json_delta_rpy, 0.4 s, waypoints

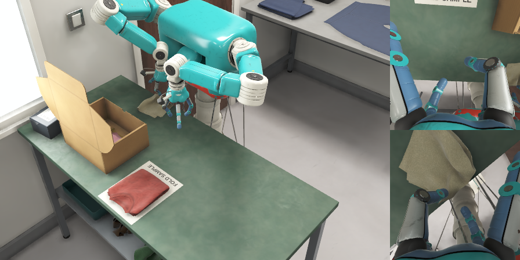R 194 -92 67, 0 0 -100, -100 -9 0, 34, tips 0 -24 123, 97 0 108, 0 24 123, -94 0 110. L 368 229 211, 2 0 -100, 79 -61 2, 45, tips 0 29 123, 96 0 109, 0 -29 123, -94 0 111. Base. Camera 1192 1290 1257, -50 -58 -64, -74 67 -3

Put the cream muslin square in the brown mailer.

{"right": {"position": {"x": -1.5, "y": 0.5, "z": -4.2}, "rotation": {"roll": 0.1, "pitch": -0.1, "yaw": 0.5}, "grip": 0.28, "thumb": {"thumb_x": 0.0, "thumb_y": 0.3, "thumb_z": -0.2}, "index": {"index_x": -1.4, "index_y": 0.0, "index_z": 1.2}, "middle": {"middle_x": 0.0, "middle_y": 0.1, "middle_z": 0.4}, "ring": {"ring_x": -3.1, "ring_y": 0.0, "ring_z": -3.1}}, "left": {"position": {"x": -10.5, "y": 12.9, "z": 0.4}, "rotation": {"roll": 0.2, "pitch": 0.5, "yaw": -2.3}, "thumb": {"thumb_x": 0.0, "thumb_y": 0.7, "thumb_z": -0.1}, "index": {"index_x": 0.0, "index_y": 0.0, "index_z": -0.1}, "middle": {"middle_x": 0.0, "middle_y": -0.4, "middle_z": -0.2}, "ring": {"ring_x": -3.0, "ring_y": 0.0, "ring_z": -2.9}}, "base": {"forward": 0.2, "left": 0.0, "turn_left": 0.0}}
